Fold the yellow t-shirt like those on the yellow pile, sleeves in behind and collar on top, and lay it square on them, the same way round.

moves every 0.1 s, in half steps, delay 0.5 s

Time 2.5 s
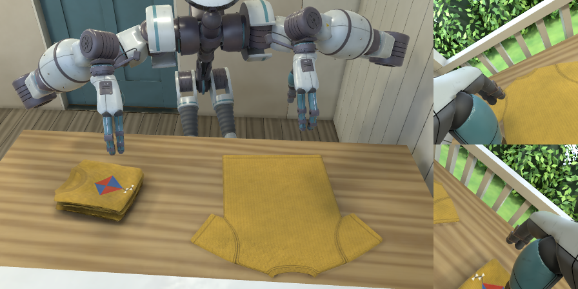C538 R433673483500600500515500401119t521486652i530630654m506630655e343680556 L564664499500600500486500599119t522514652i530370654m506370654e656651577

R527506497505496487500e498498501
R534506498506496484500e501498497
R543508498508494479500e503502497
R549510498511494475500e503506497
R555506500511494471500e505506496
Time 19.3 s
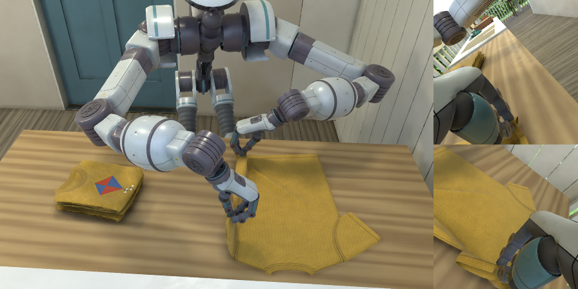C538 R517707438481598500598519500000t523554651i532569655m506565652e416674501 L527721523483599500599517500000t523446650i530428655m506436652e654688582

R561508499499500512500 L520502500500500511500
R558514498499500512500 L518504501500500511500e509496526
R557520501500500511500 L518504501500500509500
R555524502500500511500 L518504501500500509500
R550528500499500512500 L516506502500500511500
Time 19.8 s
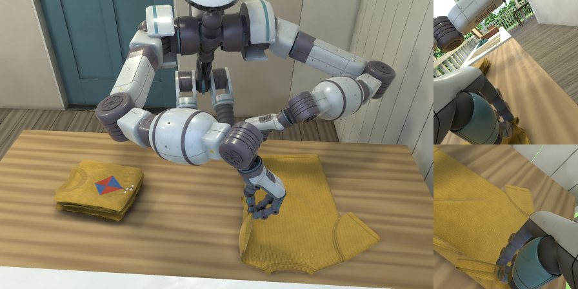C538 R532703438470595500595530500000t523554651i532569655m506565652e434667497 L531720523474597500597526500000t523446650i530428655m506436652e657688589

R548532499499500512500 L515508500500500511500
R544536500499500512500 L513510501500500511500
R539540500499500512500 L513510499500500509500
R530538500499500512500 L511510500500500509500
R524536500500500509500e543498509 L507510501501500506500
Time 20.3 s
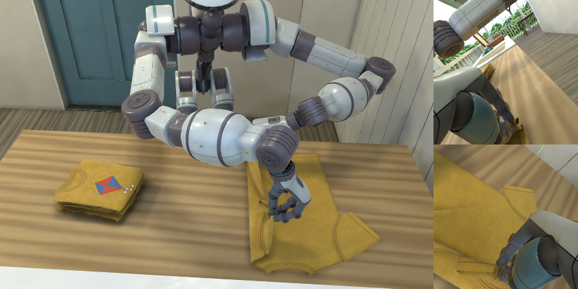C538 R547707438460592501592540500000t523554651i532569655m506565652e453664496 L536720523466594500594534499000t523446650i530428655m506436652e660688596

R518532501499500507500e534494507 L505508502501500506500
R513526499498498505500e527494506 L504506500501500506500
R509520500500500504500e519492505 L504506498
R507516501500500504500e517494503 L502506499499500503500
R504510498 L500502500499500503500
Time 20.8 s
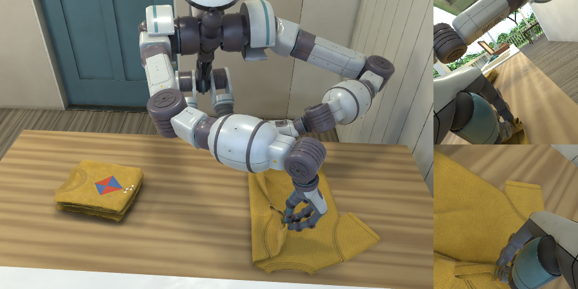C538 R557716438451587501587549500000t523554651i532569655m506565652e470665499 L539722523458591500591542499000t523446650i530428655m506436652e661689602

R502506499
hold
hold
hold
hold
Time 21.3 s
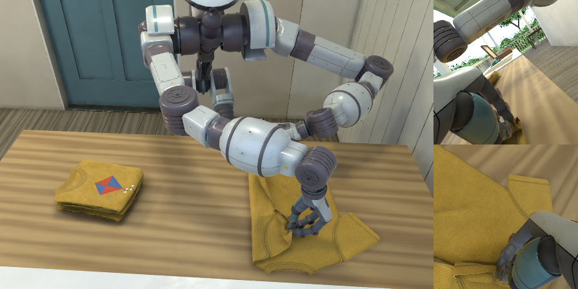C538 R560723438446584500584554500000t523554651i532569655m506565652e477663501 L540724523454589500589546499000t523446650i530428655m506436652e661691604

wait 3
Rt501519491i497482492m500496498 Lt502481492i499519493m501502499
Rt500500498i498498497m500508500 Lt500500498i500504497m500490501
Rt498478502i498516500m500520502 Lt499522503i500486500m500484502
Rt499470503i499522500m500524502 Lt499530503i500480500m500479502
Rt500471503i500522501m500518502 Lt499528503i500480501m500482502
Rt500486501i500510500 Lt500514501i500490500m500487501
Rt500496500m500503500 Lt500504500i500498500
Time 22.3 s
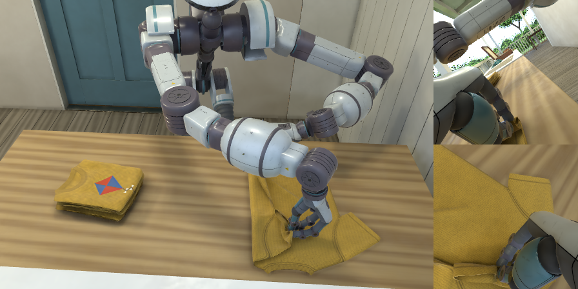C538 R560723438446584500584554500000t523554651i531569655m506565652e478664501 L540724523453588500588547499000t523446650i530428655m506436652e661691604

Lm500498500
hold
hold
R502500499 L502500499
L503500501
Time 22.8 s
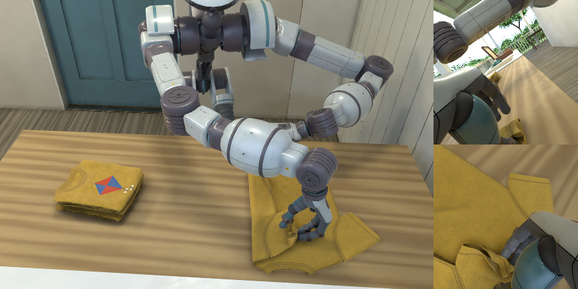C538 R560723438446584500584554500047t522524653i530593654m506591655e478664501 L540724523453588500588547499046t521475653i530408654m506410654e661691604

R504498500 L504498500
L504496500
R504496500
R504496500 L504498500
R504496500 L504496500
R504498500 L504496500
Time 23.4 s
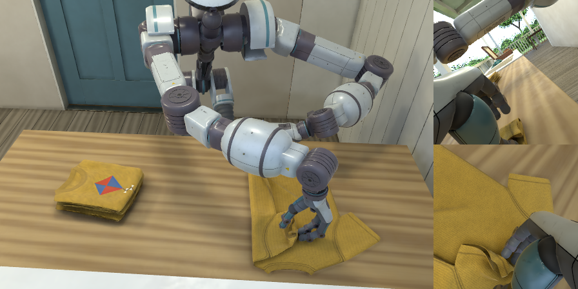C538 R560723438446584500584554500048t522524653i530592654m506592654e478664501 L540724523453588500588547499047t521476653i530408655m506408654e661691605

R504498500 L503496501
R504498500 L504498500
R504496498 L504498500
R504496500 L504498500
L504496500
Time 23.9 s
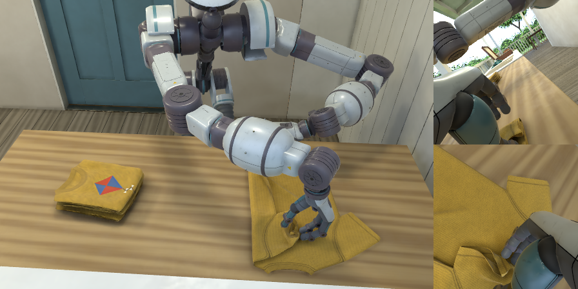C538 R562723438446584500584554500048t522524653i530592654m506592654e479663501 L541723523453588500588547499048t521476653i530408655m506408654e662690605

R503498501
R502498499 L502498499
hold
hold
hold
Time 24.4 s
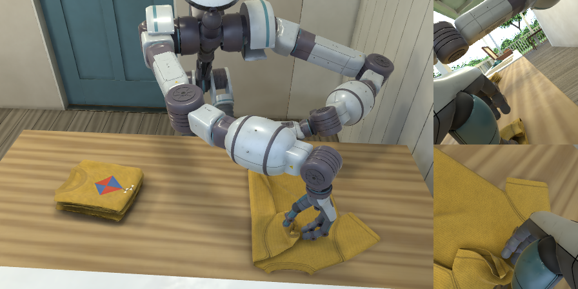C538 R563722438446584500584554500048t522524653i530592654m506592654e481663502 L542722523453588500588547499048t521476653i530408655m506408654e662689606

R500498500501500497500 L500500500501500497500
R500498500499500494500 L500500500500500496500
R497498499499500487500 L498498501500500489500
R493500499501500482500 L496498500499500483500
R490500498500500476500 L496496500501500478500
R490500498500500471500 L496498500500500476500e498478470
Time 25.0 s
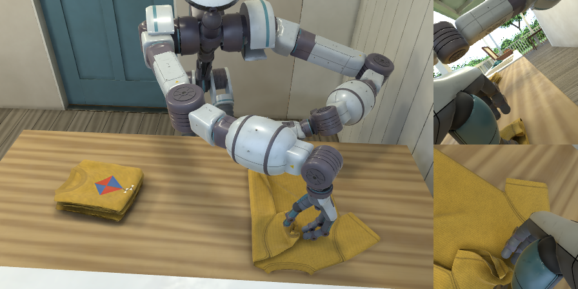C538 R563722438446584500584554500048t522524653i530592654m506592654e482662502 L543722523453588500588547500048t521476653i530408655m506408654e662689606

R492498497500500470500 L496498500499500474500
R492498497501500469500e427528493 L496498500500500471500
R490500498501500469500 L496498500500500471500
R489500496501500467500 L494498501500500471500
R490504498499500468500 L493500499499500472500
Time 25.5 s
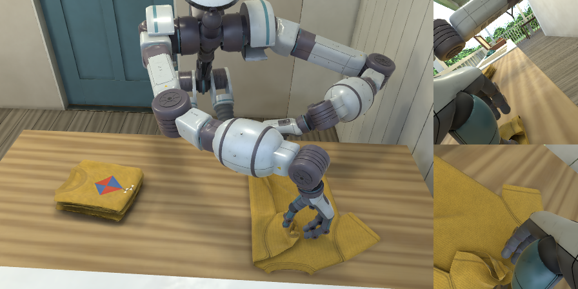C538 R563722438459591500591541500048t522524653i530592654m506592654e472666499 L543722523465594500594535500048t521476653i530409655m506408654e662687603

R489502496500500470500 L495502498499500474500
R490506498501500469500 L496504500501500473500
R490510498501500469500 L498504501501500473500
R489512496499500474500 L496506502500500476500
R492510497499500478500 L498506501500500480500
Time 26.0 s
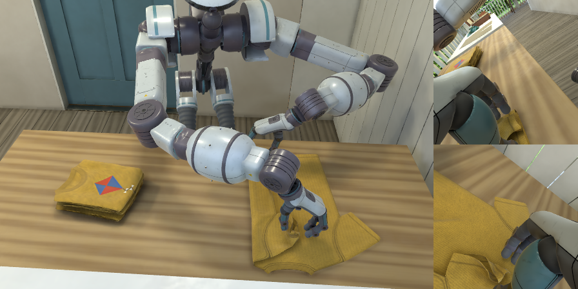C538 R562721437486599500599514500048t522524653i530592654m506592654e454674497 L543722523490599500599510500047t521476653i530409655m506408654e660684593

R497506497500500485500 L500506500501500487500
R500506500500500491500 L500504500499500492500
R502502499500500496500 L502500499
R504504500 L504500500
R511502500 L509500500
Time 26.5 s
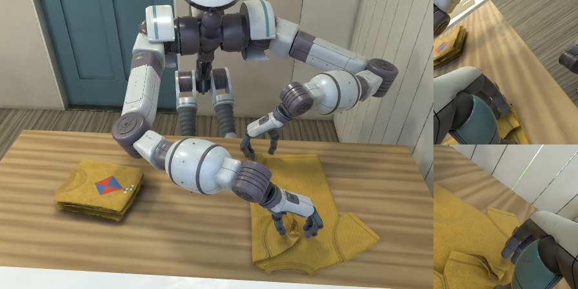C538 R560723436511599500599489500048t522524653i530592654m506592654e440686500 L543723523512599500599488500047t521476653i530409655m506408654e656682581

R518502501 L513502501
R522500501e516492497 L518502501
R529500500e521490497 L522502501
R530500500 L524500500
R530502500 L524500500
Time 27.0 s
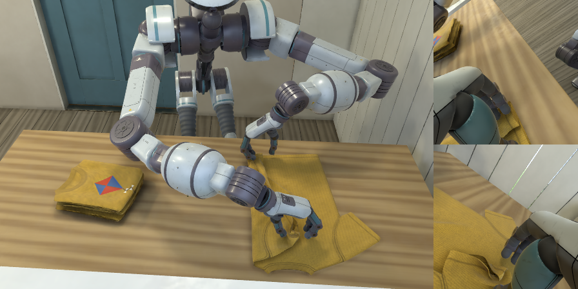C538 R561724436517598500598483500048t522524653i530592654m506592654e438691501 L543724523517598499598483500047t521476653i530409655m506408654e654682578

R530500498 L523502498
R530500498 L523502498502500499500e509488516
R530500498 L524500500
R530500500 L524500500
R530500500 L524500500
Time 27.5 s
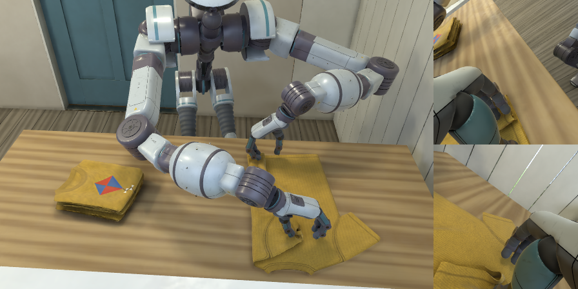C538 R568724436517599500599483500048t522524653i530592654m506592654e443689500 L549724523517599499599483500047t521476653i530409655m506408654e657681583

R530498498 L524500500
R530500498 L524500500
R528500499 L522500501
R526500499 L520500500
R519500498 L515500500
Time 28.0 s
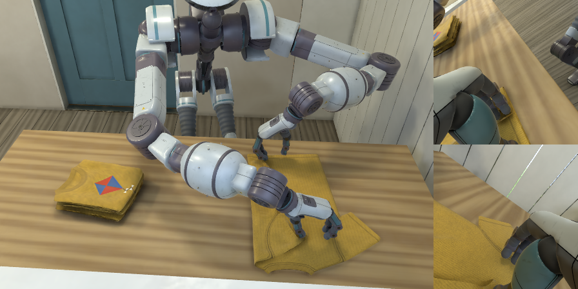C538 R575725436517599500599483500048t522524653i530592654m506592654e451688500 L555724523517598500598483500047t521476653i530409655m506408654e659679587

R513500499 L511500500
R506500499 L506500499
R502500499
hold
hold
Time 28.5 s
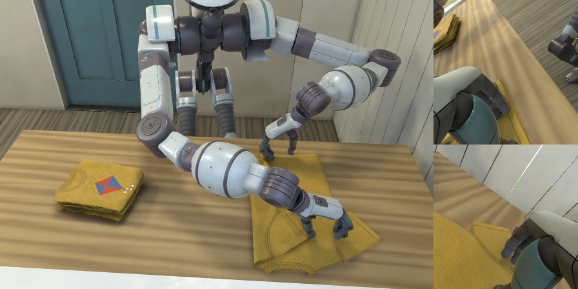C538 R583724436517599500599483500048t522524653i530592654m506592654e459687501 L561724523517598500598483500047t521476653i530409655m506408654e661677592

R504500500t500504500i500497500m500497500 L503498501t500496500i500503500m500503500
R507496501t500505500i500496500m500495500 L507496501499500503500t500495500i500505500m500505500
R514492502501500502500t500505500i500496500 L513494501500500504500t500495500i500505500m500505500
R521490504500500504500t500504500i500496500m500496500e523474497 L521492502500500504500t500499500i500501500m500501500
R533488505499500507500t500501500i500499500m500499500e537470499 L527488501501500506500t500492498i500505499m500502499
R537486505500500509500t501511498i500493499m500496499 L531488501500500509500t500499500i500501500m500501500
R540490506501500508500t500501500i500498500m500499500 L536490502500500509500t500499500i500501500
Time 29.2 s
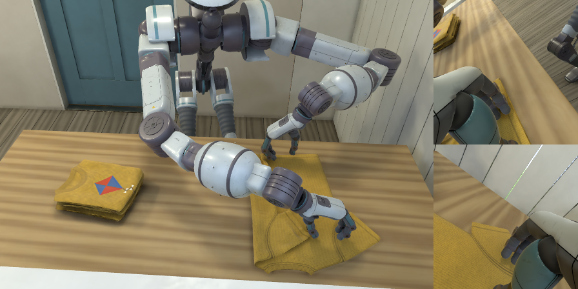C538 R584724436517599500599483500046t522525653i530592654m506591654e461687501 L562724523518598500598482500046t521475653i530409655m506409654e661677593

R540490506500500509500t500505499i500496499m500498499e550462504 L537492504500500509500t501492499i500505499m500503500
R540494506500500509500t500511497i500492498m500495499e548454505 L536494502500500509500t500501500i500500501m500501500
R538494507500500509500t499497501i500501501m500501501e549454507 L533496501500500509500t500494499i500504499m500502499
R538498507499500507500m500502501e548460509 L534500503501500506500t499505501i500497500m500499500
R540500506500500504500e549464511 L534504503500500504500i500498500
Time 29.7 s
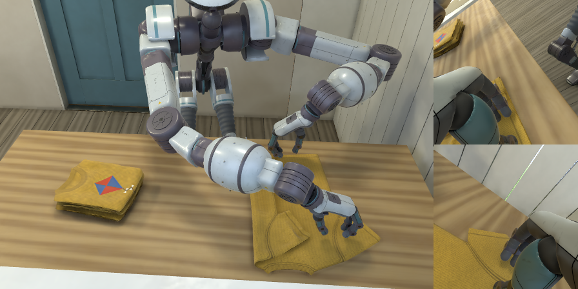C538 R590722437513599500599487500034t522532653i530586654m506585654e469682501 L567722523512599500599488500032t522467652i530416654m506414654e664675600

R537506505500500504500i500502500e550470515 L535506500502500504500
R537510505500500504500e555484521 L533508501502500504500
R537510505e555490521 L533510501500500504500
R537516505500500504500 L533514501
R533514505 L529514500499500503500
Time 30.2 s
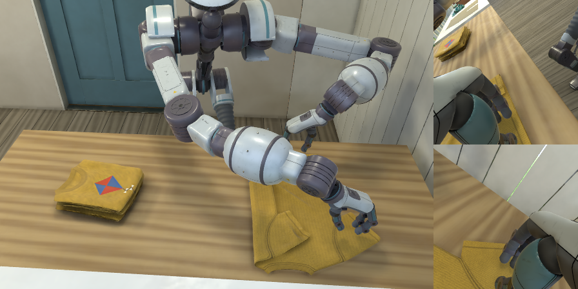C538 R600721438505600500600495500028t521535653i530583654m506584654e482671503 L576721524505600500600495500028t522465652i530418654m506416654e666672609

R527514506499500503500 L522512501
R516510502 L515508500501500502500
R509506500 L506504499
R504502500 L503502501
hold
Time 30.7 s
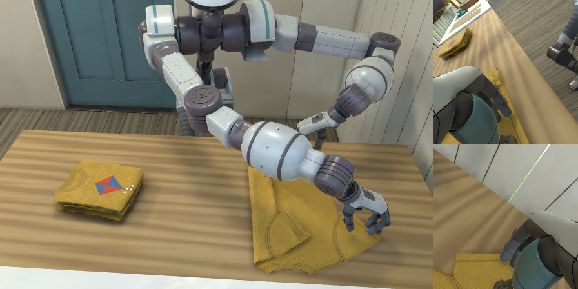C538 R609723440502600501600498500033t521531653i530585655m506585654e497667508 L584723524501600500600499500034t521469653i530415654m506415654e668671616

hold
hold
R500502500 L500502500
R500506500 L502506499
R499510498 L502508499
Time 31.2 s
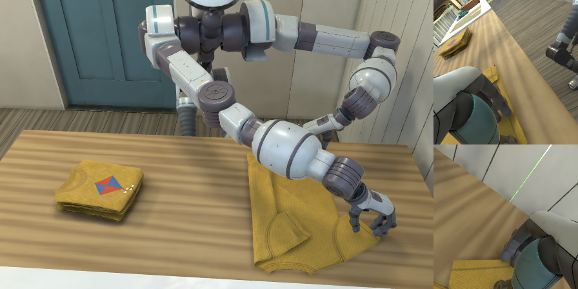C538 R613725440501600500600499500033t521531653i530585655m506585654e505667513 L588725524500600500600500500034t521469653i530415654m506415654e668670618

R499510498 L502510499
R501510497 L502510499
R502510499 L502510499
R502510499 L502508499
R500506500 L499506498
R500504500
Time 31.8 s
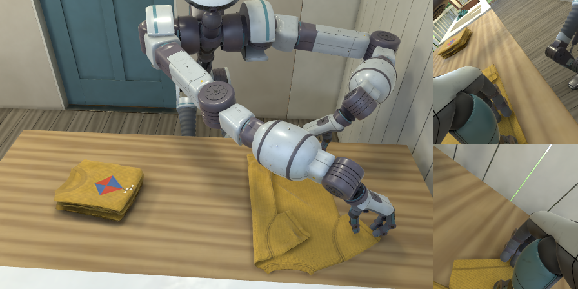C538 R613726440501600500600499500033t521531653i530585655m506585654e505667513 L588726524500600500600500500034t521469653i530415654m506415654e668670618

hold
hold
hold
R497502499t501502500i500499500m500498500 L500502500t500498500i500501500m500501500
R493504499t501505499i500498500m500499500 L496502500t501495499i500502500
